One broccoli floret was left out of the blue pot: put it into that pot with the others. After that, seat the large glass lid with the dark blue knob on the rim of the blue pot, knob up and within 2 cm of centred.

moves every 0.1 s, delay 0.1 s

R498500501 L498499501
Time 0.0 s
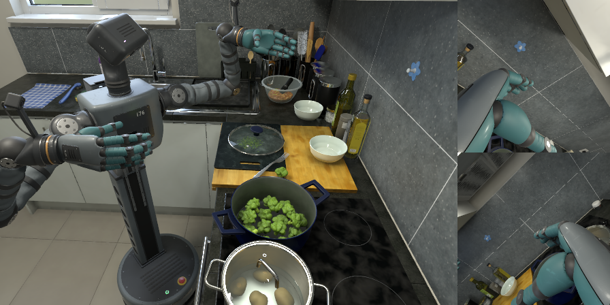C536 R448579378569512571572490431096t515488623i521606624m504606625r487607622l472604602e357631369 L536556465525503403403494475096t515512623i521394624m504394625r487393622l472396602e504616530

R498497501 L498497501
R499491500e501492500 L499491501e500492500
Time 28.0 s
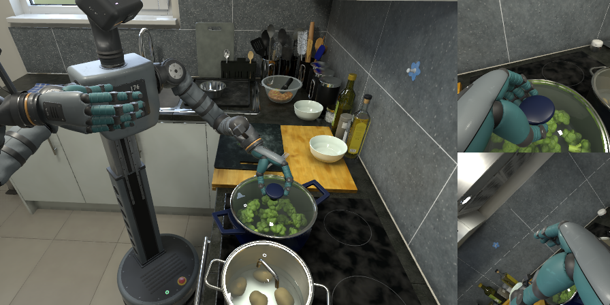C536 R447557378569511571572490431096t515488623i521606624m504606625r487607622l472604602e356608369 L533640395500578437403514517040t515481624i521419626m504432626r488426621l473418609e495638489

Lt500503500i500497500m500497500r500496500l500496500
Lt500509500i500492499m500487499r500490501l501495500
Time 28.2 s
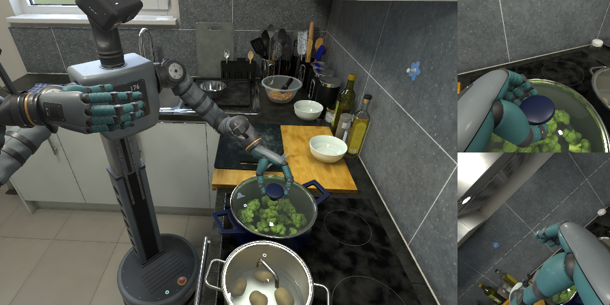C536 R447557378569511571572490431096t515488623i521606624m504606625r487607622l472604602e356608369 L533640396500578438402514517043t515482624i521418626m504430626r488424621l472416609e495638489

Lt500514501i500488500m500482500r500486501l501492499
Lt500513501i500490500m500482500r500487501l500493498
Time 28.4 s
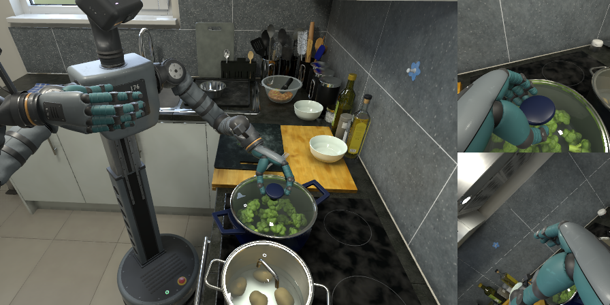C536 R447557378569512571572490431096t515488623i521606624m504606625r487607622l472604602e356608369 L533640396500578438402514517054t515487624i521413625m504423625r488418621l473412609e495638489

Lt500508500i500496500
Li500501500
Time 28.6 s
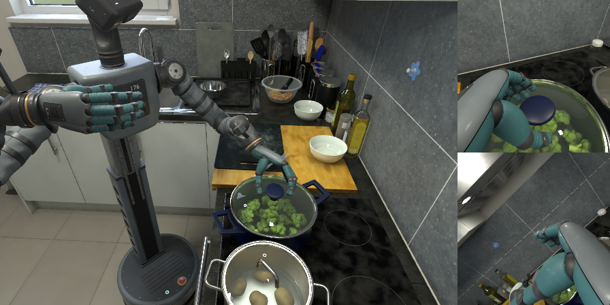C536 R447557378569512571572490431096t515488623i521606624m504606625r487607622l472604602e356608369 L533640396500578438402514517072t515496625i522406626m504411626r488409622l473408608e495638489

Lt500502500m500497500r500498500l499497499
L499494502t500507500i500495500m500493500r500493500l499493497
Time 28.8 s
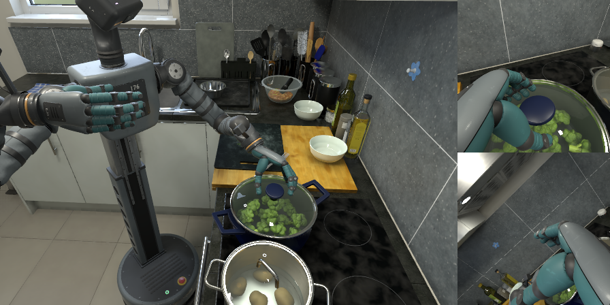C536 R447557378569511571572490431096t515488623i521606624m504606625r487607622l472604602e356608369 L533640396500578438402514517075t515498624i521407626m504409626r488408622l473409609e495638489

L499485504t500512500i500490500m500488500r500488500l499491496
L500474509t500513498m500487499l499489494
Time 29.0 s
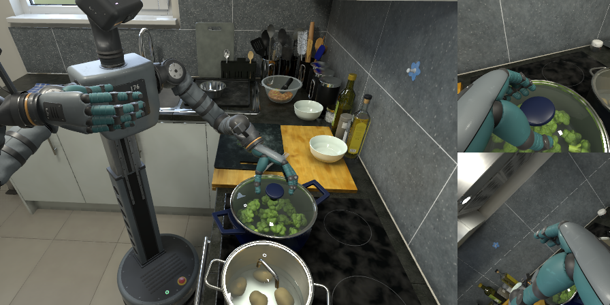C536 R447557378569511571572490431096t515488623i521606624m504606625r487607622l472604602e356608369 L533638396500578438402514517083t515502625i522404626m504405626r488404622l473406607e495637489

L500466516i499493499m500491500r500492499l499490495
L499461525t500504499m500496500l499493497
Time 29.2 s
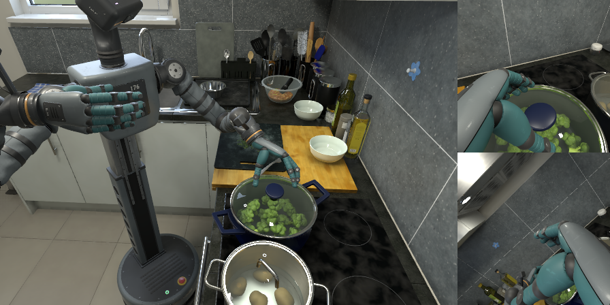C536 R447557378569511571572490431096t515488623i521606624m504606625r487607622l472604602e356608369 L534632398500578438402514517096t515510623i522397625m504396625r488396622l473401605e497636488

L499460534i500498499l499496498
L499463538r500499500
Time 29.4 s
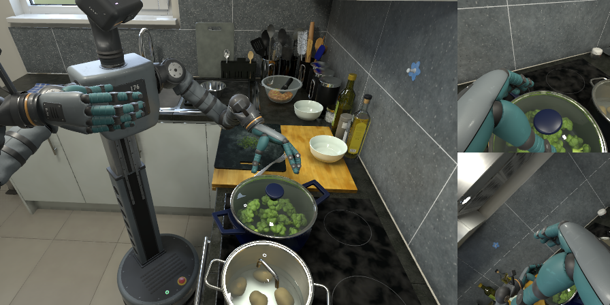C536 R447557378569511571572490431096t515488623i521606624m504606625r487607622l472604602e356608369 L533623404500578437402514517096t515512623i521396625m504393625r488394621l472397603e499633490

L499467536
L499474528
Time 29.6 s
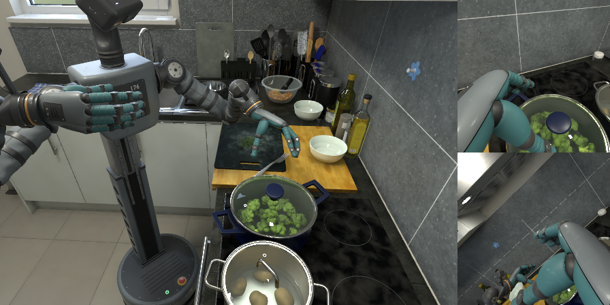C536 R447557378569511571572490431096t515488623i521606624m504606625r487607622l472604602e356608369 L533615412500578437402514517096t515512623i521398625m504393625r488393621l472396602e502630494

L499482520
L499490511
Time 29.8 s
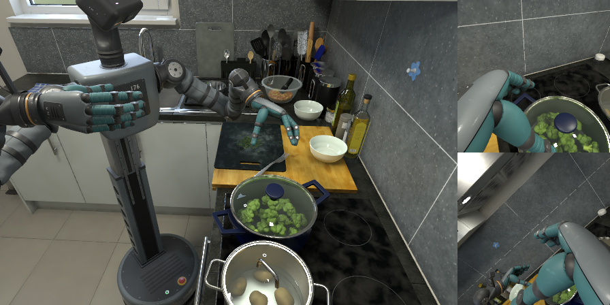C536 R447557378569512571572490431096t515488623i521606624m504606625r487607622l472604602e356608369 L533610418500578437402514517096t515512623i521398626m504393625r488393621l472396602e504627497

L499496505
hold
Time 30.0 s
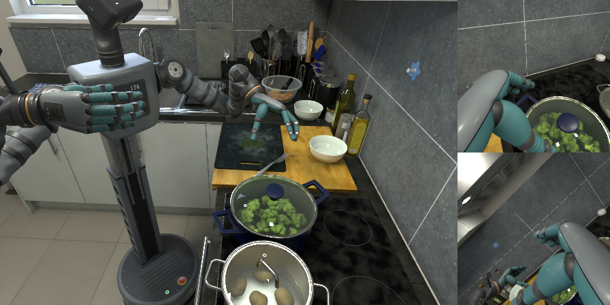C536 R448557378569512571572490431096t515488623i521606624m504606625r487607622l472604602e357608369 L533609419500578438402514517096t515512623i521398626m504393625r488393621l472396602e504626498

hold
hold
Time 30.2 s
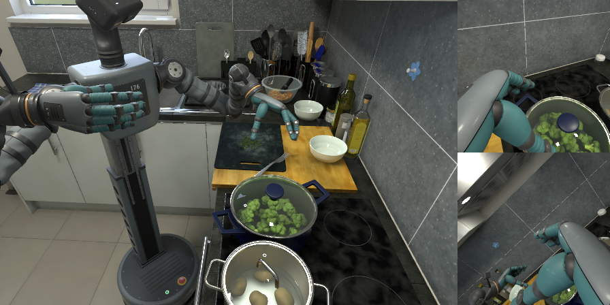C536 R448557378569512571572490431096t515488623i521606624m504606625r487607622l472604602e357608369 L533609419500578438402514517096t515512623i521398626m504393625r488393621l472396602e505626498

hold
hold
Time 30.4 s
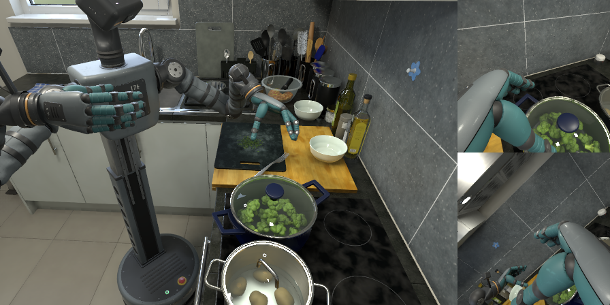C536 R448557378569511571572490431096t515488623i521606624m504606625r487607622l472604602e357608369 L533609419500578438402514517096t515512623i521398626m504393625r488393621l472396602e505626498

hold
hold
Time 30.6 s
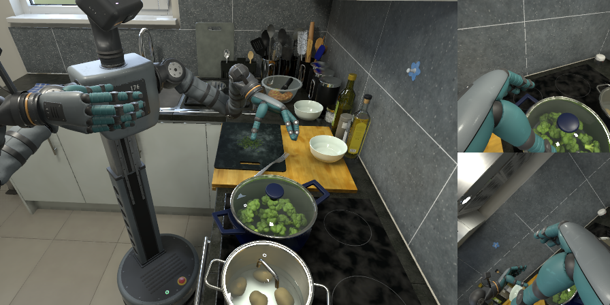C536 R448557378569511571572490431096t515488623i521606624m504606625r487607622l472604602e357608369 L533609419500578438402514517096t515512623i521398626m504393625r488393621l472396602e505626498

hold
hold
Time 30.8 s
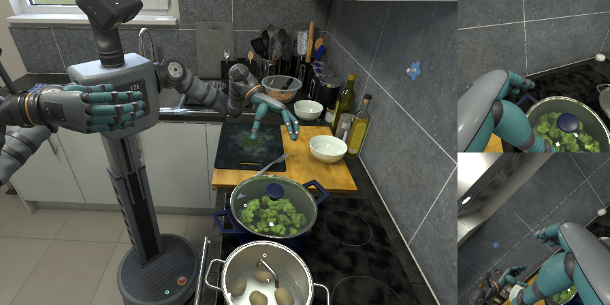C536 R448557378569512571572490431096t515488623i521606624m504606625r487607622l472604602e357608369 L533609419500578438402514517096t515512623i521398626m504393625r488393621l472396602e505626498

done
